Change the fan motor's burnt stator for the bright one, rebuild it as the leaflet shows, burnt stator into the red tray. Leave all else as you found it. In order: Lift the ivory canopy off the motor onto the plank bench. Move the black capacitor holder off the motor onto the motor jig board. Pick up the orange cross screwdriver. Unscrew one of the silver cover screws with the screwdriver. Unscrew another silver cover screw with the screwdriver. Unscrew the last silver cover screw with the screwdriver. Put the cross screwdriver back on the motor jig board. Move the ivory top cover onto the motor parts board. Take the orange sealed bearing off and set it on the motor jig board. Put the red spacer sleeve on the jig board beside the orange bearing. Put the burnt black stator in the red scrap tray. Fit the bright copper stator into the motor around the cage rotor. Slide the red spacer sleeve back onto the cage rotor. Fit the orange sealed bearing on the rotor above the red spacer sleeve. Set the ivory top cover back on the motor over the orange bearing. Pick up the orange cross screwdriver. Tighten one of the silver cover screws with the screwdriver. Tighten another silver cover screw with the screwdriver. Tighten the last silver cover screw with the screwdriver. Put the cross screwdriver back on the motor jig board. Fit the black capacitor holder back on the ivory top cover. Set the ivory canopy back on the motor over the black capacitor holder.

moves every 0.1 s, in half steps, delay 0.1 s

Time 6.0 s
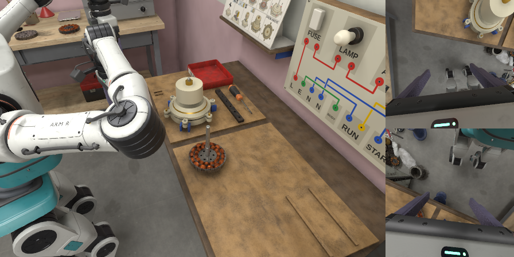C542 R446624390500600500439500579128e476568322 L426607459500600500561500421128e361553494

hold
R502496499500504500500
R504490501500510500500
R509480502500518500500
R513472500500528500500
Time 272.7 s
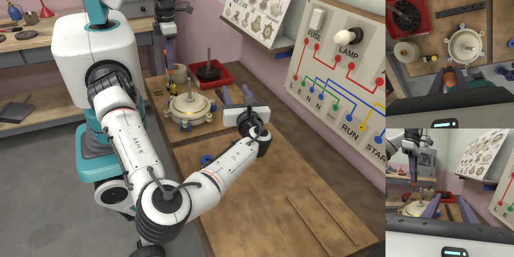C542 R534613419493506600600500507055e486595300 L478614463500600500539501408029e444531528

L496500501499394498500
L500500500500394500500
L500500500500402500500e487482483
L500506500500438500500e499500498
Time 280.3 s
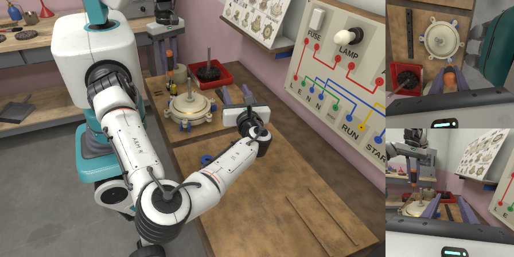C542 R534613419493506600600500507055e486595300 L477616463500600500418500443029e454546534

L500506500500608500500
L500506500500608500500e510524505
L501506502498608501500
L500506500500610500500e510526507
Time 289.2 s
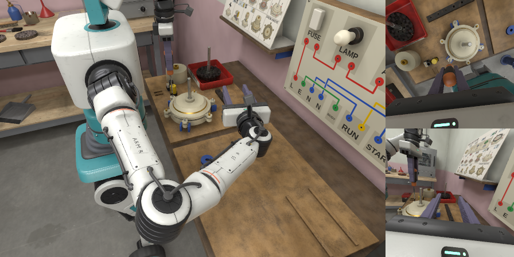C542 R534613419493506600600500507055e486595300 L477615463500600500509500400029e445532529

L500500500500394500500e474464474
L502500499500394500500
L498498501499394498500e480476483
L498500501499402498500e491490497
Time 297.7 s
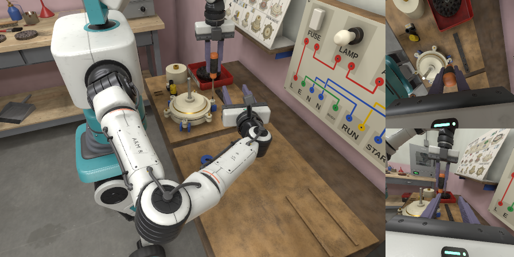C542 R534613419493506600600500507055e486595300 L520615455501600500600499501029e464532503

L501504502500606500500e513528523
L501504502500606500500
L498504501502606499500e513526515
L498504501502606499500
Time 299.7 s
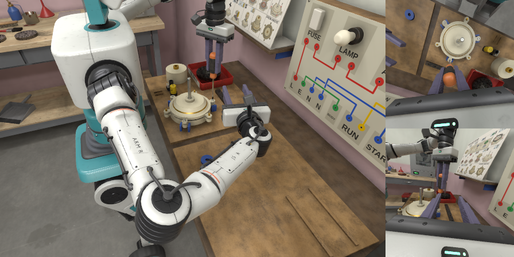C542 R534613419493506600600499507055e486595300 L520615455500600500431500573029e475557515

L498502501501604498500
L498502501501598498500
L502502501500560500500
L502502501500520500500
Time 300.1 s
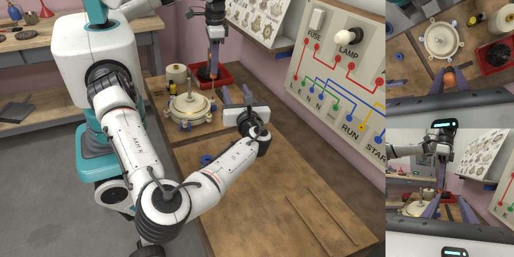C542 R534613419493506600600499507055e486595300 L520616455500600500502500600029e477561515

L500502500
hold
L502502501500500500500
L502496501e498490499
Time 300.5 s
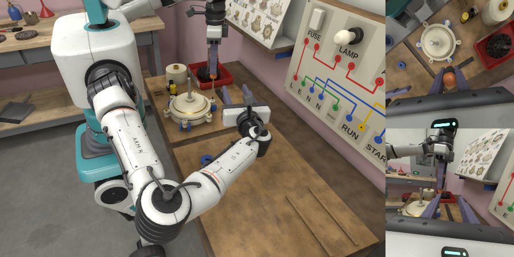C542 R534613419493506600600500507055e486595300 L520616455500600500511500599029e477562515

L502490501500492500500
L498490499501454498500
L500496500500414500500
L500500500500396500500e494482500
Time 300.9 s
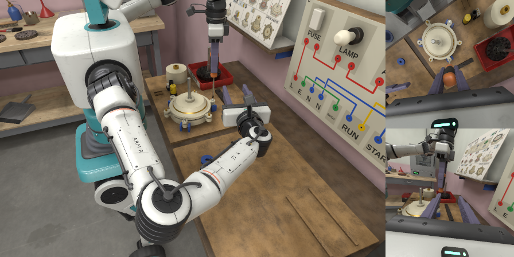C542 R534613419493506600600500507055e486595300 L520614455500600500497500600029e476560515

L499500498500394500500
L500498500500394500500e493480498
L501498502498394501500
L501498504498394501500e491480498
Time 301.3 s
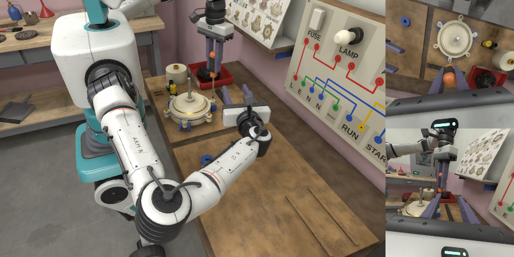C542 R534613419493506600600500507055e486595300 L520614455500600500427500568029e475556514

L499500498500394500500
L500500500500394500500
L499500498500394500500e493478496
L499498502498394501500
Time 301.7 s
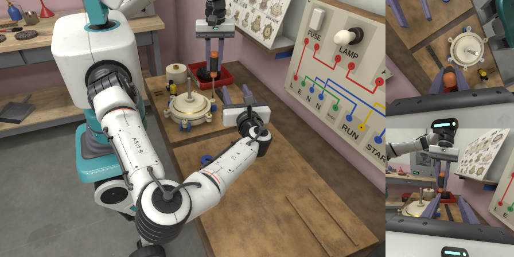C542 R534613419493506600600500507055e486595300 L520614455501600500400501504029e474552514

L501500502499394502500e491476492
L502500499501394502500
L500498500500394500500
L500500500500394500500e488476495
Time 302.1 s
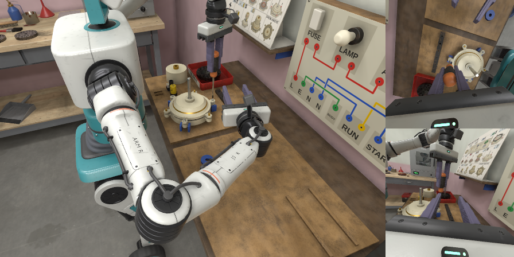C542 R534613419493506600600500507055e486595300 L520614455500600500435500424029e472547512

L500500500500394500500
L499498498500394500500
L498500499500394500500e486474489
L499500502498394501500
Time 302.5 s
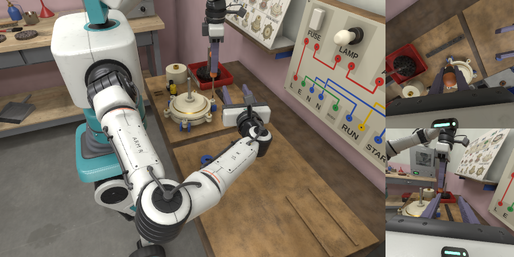C542 R534613419493506600600500507055e486595300 L520614455500600500510500400029e470542511

L499498502498394501500e485472486
L500498500500392500500
L501500498500394500500
L499500498500394500500e487472477
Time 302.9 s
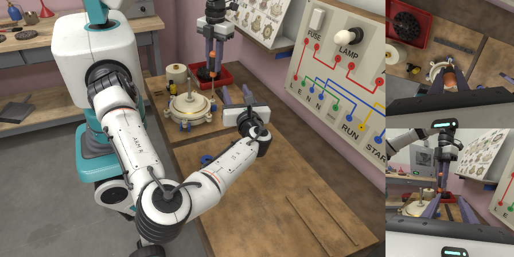C542 R534613419493506600600500507055e486595300 L520614455500600499572500431029e467536507

L500500500500400500500
L500506500500438500500
L500512500500486500500
L502510499500542500500e505510509
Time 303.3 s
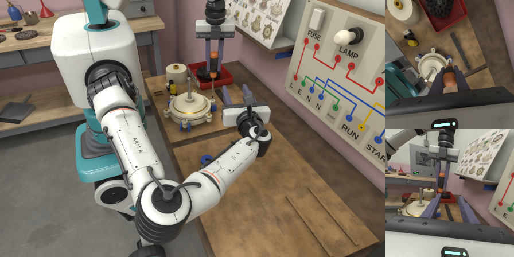C542 R534613419493506600600499507055e486595300 L520614455500600500600500498029e464532504

L501504502500586500500e509520518
L501504502500604500500
L501504502500608500500
L501504502500610500500e512528519
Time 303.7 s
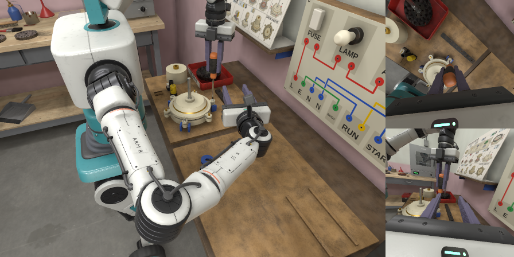C542 R534613419493506600600500507055e486595300 L520616455500600500588500452029e466536507

L501504502500610500500
L500504500502608499500
L500504500502608499500e512526513
L501504504500608500500
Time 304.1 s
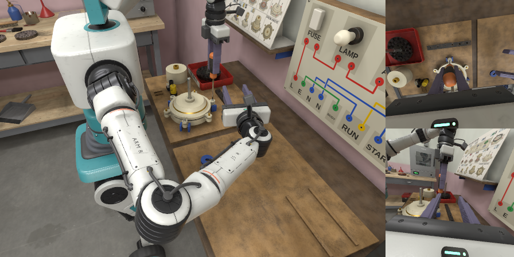C542 R534613419493506600600500507055e486595300 L520616455500600500525500403029e469542510

L501504504500608500500e510524512
L500504500502608499500
L502504499502610499500
L501504502502610499500e509524508
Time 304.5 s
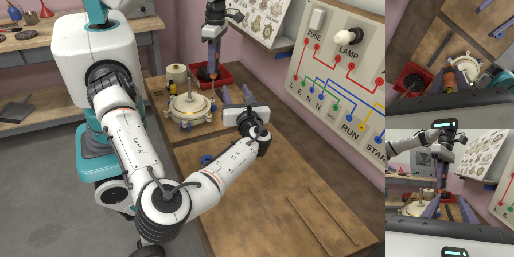C542 R534613419493506600600500507055e486595300 L520616455500600499448500415029e472547513

L503504503500608500500
L499504504499608498500e507522508
L498504501501608498500
L501504502501608498500e507520504
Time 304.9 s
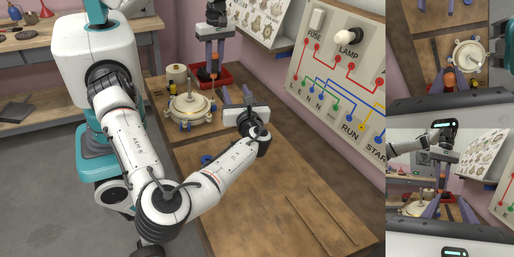C542 R534613419493506600600500507055e486595300 L520616455500600499405499469029e473552514

L502504499502608499500
L503504503500608500500e507520504
L502504501500610500500
L501504502499610498500
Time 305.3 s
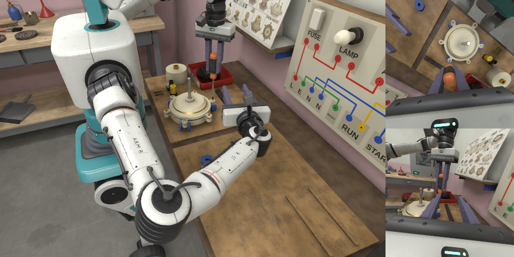C542 R534613419493506600600499507055e486595300 L520616455500600500417500556029e475556515

L500504500501608498500e505516503
L501504502499608498500
L502502501500602500500
L502496501500564500500
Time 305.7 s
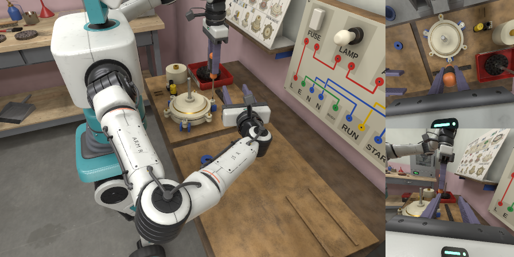C542 R534613419493506600600500507055e486595300 L520616455500600500473500596029e476560515

L499490502499516498500e498490499
L499490502499458498500e494482500
L502496499500416500500e495484497
L503500497501398502500
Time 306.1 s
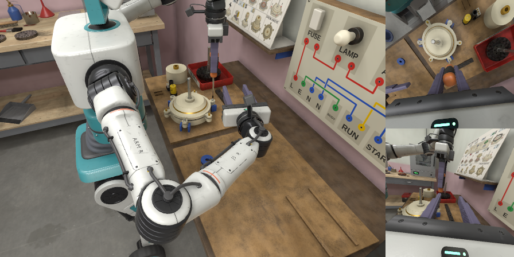C542 R534613419493506600600500507055e486595300 L520614455501600500497501600029e476560515

L499498498500394500500
L500500500500394500500e492480500
L500500500500394500500
L500500500500394500500
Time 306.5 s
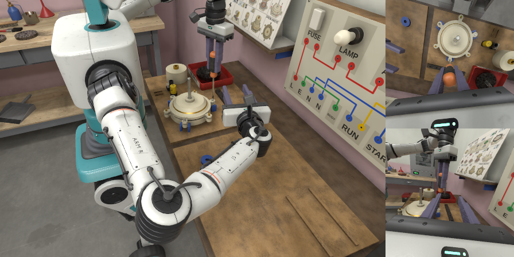C542 R534613419493506600600499507055e486595300 L520614455500600500427500568029e475556515

L500500500500394500500e491480498
L499498504498394501500
L499498502498394501500e491478497
L500500500500394500500
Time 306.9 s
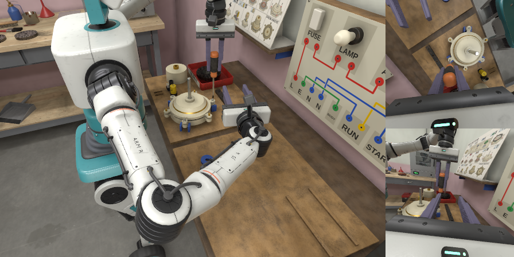C542 R534613419493506600600500507055e486595300 L520614455500600500400500495029e473552514

L501500498501394502500e493476490
L502500501499392502500
L500498500500392500500
L498500501500394500500e488474493
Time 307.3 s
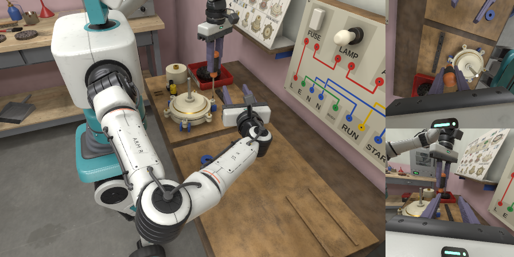C542 R534613419493506600600500507055e486595300 L520614455500600500428500431029e472547513

L498500501500394500500
L500498500500394500500
L499500498500394500500e488474487
L499500498500394500500
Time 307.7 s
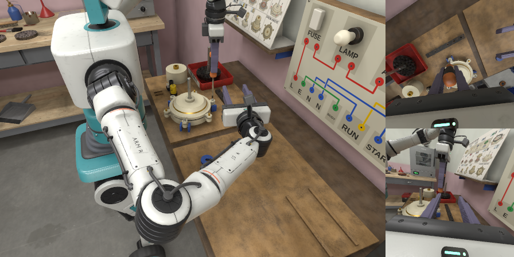C542 R534613419493506600600500507055e486595300 L520614455500600500510500401029e470542511

L498498499500394500500e485472486
L501498502498394501500
L501500502498394501500e484472482
L500500500500394500500
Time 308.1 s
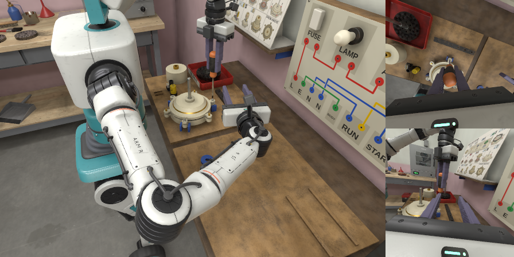C542 R534613419493506600600500507055e486595300 L520614455500600500579500438029e467537508

L500498500500402500500
L500498500500438500500
L500500500
hold
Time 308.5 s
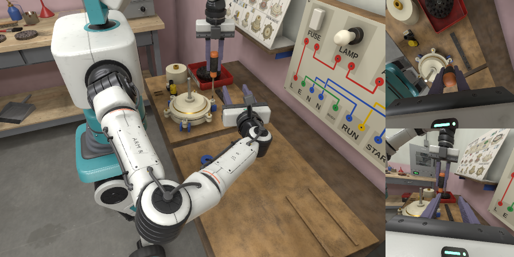C542 R534613419493506600600500507055e486595300 L520614455500600500600500500029e464532504

L500500500500500500500
hold
hold
L500506500
L500512500500508500500e501498498
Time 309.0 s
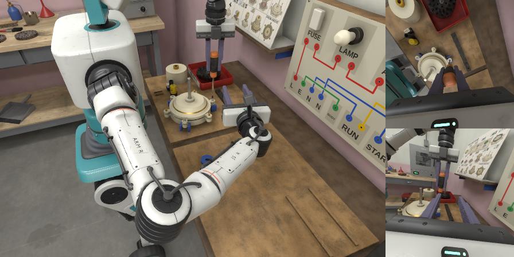C542 R534613419493506600600500507055e486595300 L520615455500600500600500502029e464532504

L500510500500544500500
L498504499502584499500
L499504502500604500500e513528523
L499504502500608500500
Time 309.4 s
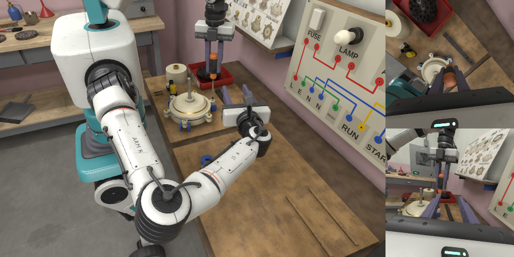C542 R534613419493506600600500507055e486595300 L520616455501600500592499460029e466534505

L499504502500608500500
L500504500502608501500e515528514
L500504500502606501500
L502504499502608501500e512526511
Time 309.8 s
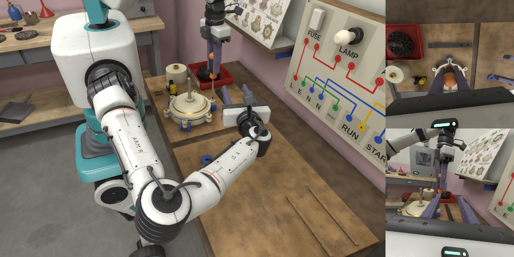C542 R534613419493506600600500507055e486595300 L520616455501600500535500406029e468540510

L499504504500608500500
L499504504500608500500e510526512
L500504500502608499500
L501504502502608499500
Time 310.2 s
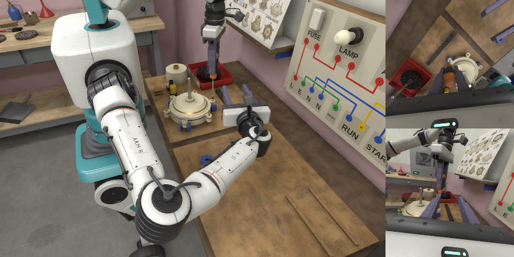C542 R534613419493506600600500507055e486595300 L520616455501600499456499410029e471545513

L501504502502608499500e510522505
L501504502502606499500
L500504500502608499500
L500504500502608499500e509520503
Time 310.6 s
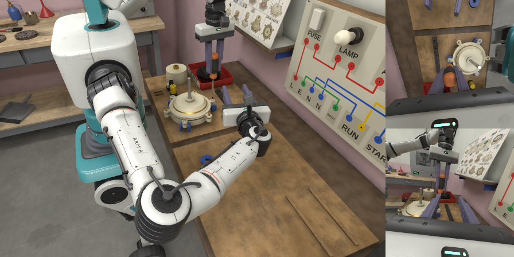C542 R534613419493506600600499507055e486595300 L520616455500600500405500469029e473551514

L501504504500608500500
L502504501500608500500e507518502
L502504499502608499500
L498504501501608498500
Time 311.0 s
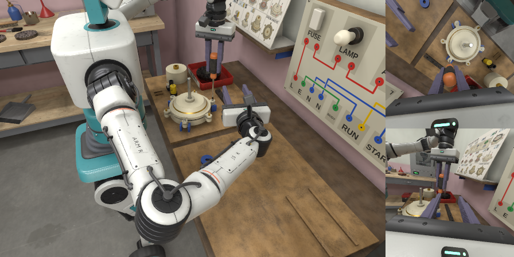C542 R534613419493506600600500507055e486595300 L520616455500600499412500547029e475555515

L499504502499608498500e506518505
L501504502500608500500
L502504501500606500500
L499502498502600499500e504514501
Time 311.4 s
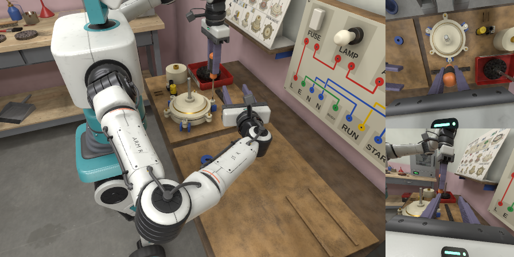C542 R534613419493506600600500507055e486595300 L520616455500600500473500596029e476559515

L502496501500564500500
L500490500500516500500
L498492501499458498500
L498496501499416498500e494482500
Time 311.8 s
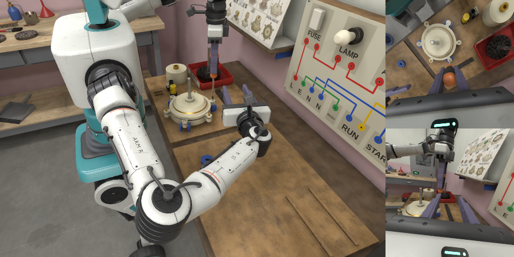C542 R534613419493506600600500507055e486595300 L520615455500600500505500600029e477561515

L500498500500398500500
L504498501499394502500
L500500500498394501500e495482497
L500500500500394500500
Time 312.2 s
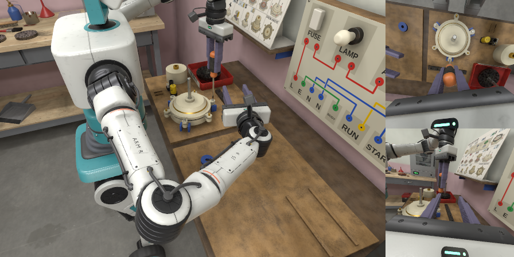C542 R534613419493506600600500507055e486595300 L520615455500600499434500575029e476558515

L501498502500394500500e493478496
L499500498500394500500
L500500500500394500500e493478496
L498500499500394500500
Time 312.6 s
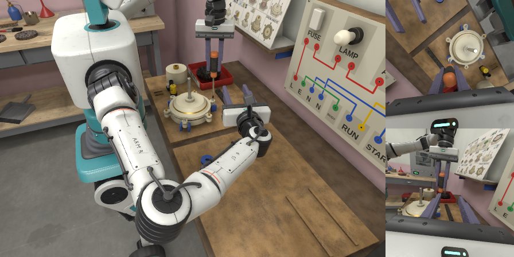C542 R534613419493506600600500507055e486595300 L520615455500600500400500505029e474553514

L501498502498392501500e492478494
L501500502498394501500
L500500500500394500500e491478492
L500498500501394502500
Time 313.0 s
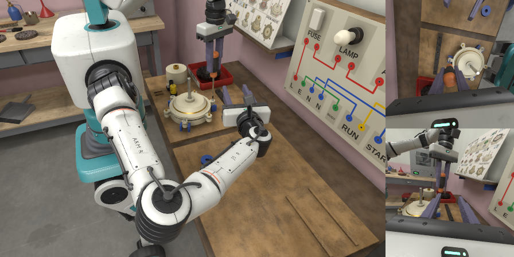C542 R534613419493506600600500507055e486595300 L520615455500600500428500431029e472549513

L498498501498394501500e489474491
L500500500500394500500
L500500500500394500500
L499500498500394500500e488474487
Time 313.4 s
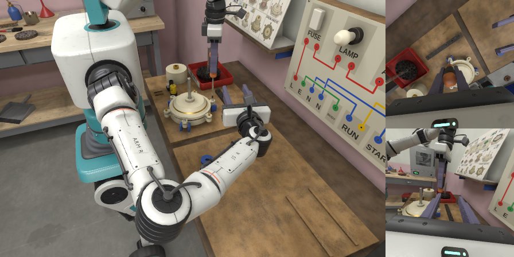C542 R534613419493506600600500507055e486595300 L520615455500600500500500400029e470543511

L501500502498394501500
L501498502498394501500e485470486
L500498500500392500500
L498500499500394500500
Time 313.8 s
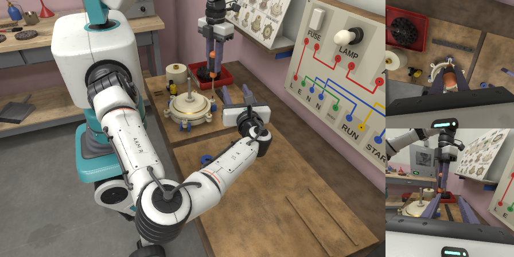C542 R534613419493506600600500507055e486595300 L520614455500600499572500431029e467538508

L498500499500394500500e486474479
L500500500500400500500
L500506500500438500500
L499512498500486500500
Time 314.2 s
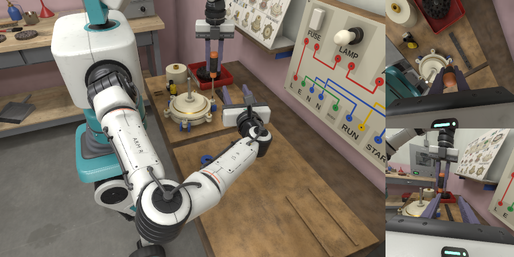C542 R534613419493506600600500507055e486595300 L520615455500600500600500498029e464532504

L500510500500542500500e507510508
L501504502500586500500e511520517
L501504502500604500500
L499504502500608500500
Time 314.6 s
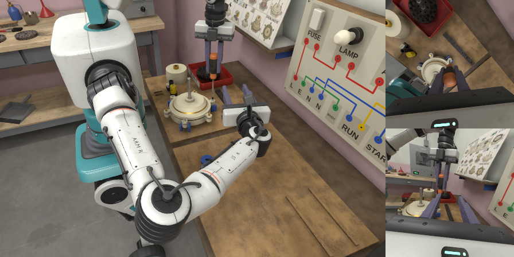C542 R534613419493506600600499507055e486595300 L520616455501600500592499461029e465534505

L501504502500610500500e514528519
L501504502500610500500
L498504501502608499500
L500504500502608499500e514528511
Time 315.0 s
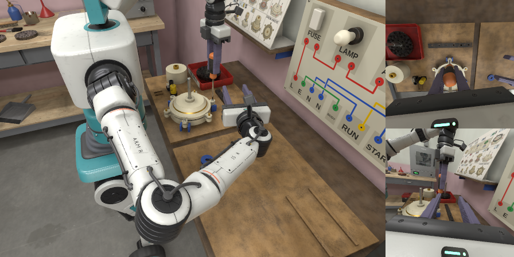C542 R534613419493506600600500507055e486595300 L520616455501600499544499410029e468540510

L502504501501608502500
L503504503501608502500e513526509
L500504500502608499500
L498504501501610498500
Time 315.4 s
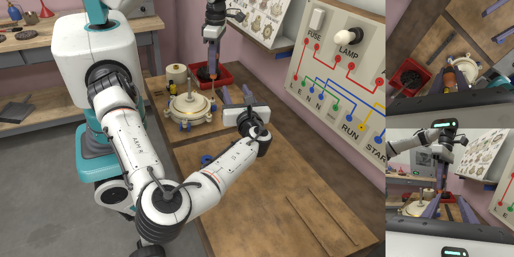C542 R534613419493506600600499507055e486595300 L520616455500600499457499410029e471545512

L500504500502610499500e509524508
L501504504500608500500
L501504504500608500500e508522506
L500504500502608499500
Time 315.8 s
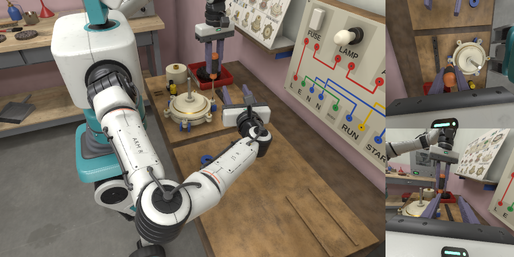C542 R534613419493506600600500507055e486595300 L520616455500600499405500469029e473551514

L502504499502608499500
L502504499502610499500e507520504
L502504501500608500500
L499504502499608498500e506518505
